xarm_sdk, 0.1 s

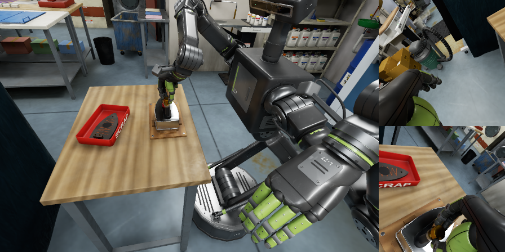R 396 -22 1011, 0 0 -100, 42 -91 1, 21, tips 15 28 125, 24 65 126, 7 65 125, -10 40 66, -22 39 59. L 270 480 1099, 1 0 -100, -97 -26 -1, 96, tips 15 12 123, 21 -106 124, 4 -106 125, -13 -107 122, -28 -104 102. Base. Camera 462 596 1406, -20 -73 -65, -98 20 6
right.set_servo_cartesian([396.0, -22.4, 1011.0, 179.7, -0.1, 25.0])
right.set_gripper_position(190)
right.move_thumb(14.8, 28.3, 124.6)
right.move_index(24.0, 64.7, 125.8)
right.move_middle(6.6, 64.7, 125.3)
right.move_ring(-9.8, 39.9, 65.8)
right.move_little(-21.5, 39.4, 59.0)
left.set_servo_cartesian([269.7, 479.8, 1098.7, -179.5, -0.2, -75.1])
left.set_gripper_position(850)
left.move_thumb(15.0, 12.0, 123.1)
left.move_index(21.1, -105.7, 124.2)
left.move_middle(4.0, -106.2, 125.3)
left.move_ring(-12.6, -106.9, 121.5)
left.move_little(-28.2, -104.4, 102.2)
base.move(0.0, 0.0, 0.0)

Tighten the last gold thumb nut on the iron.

right.set_servo_cartesian([396.2, -22.8, 1010.8, 179.7, -0.1, 25.0])
right.set_gripper_position(59)
right.move_thumb(15.3, 33.1, 122.5)
right.move_index(23.9, 61.6, 125.6)
right.move_middle(6.1, 62.2, 124.3)
right.move_ring(-9.8, 39.9, 65.7)
right.move_little(-21.3, 39.5, 59.1)
left.set_servo_cartesian([270.0, 479.7, 1098.7, -179.5, -0.2, -75.1])
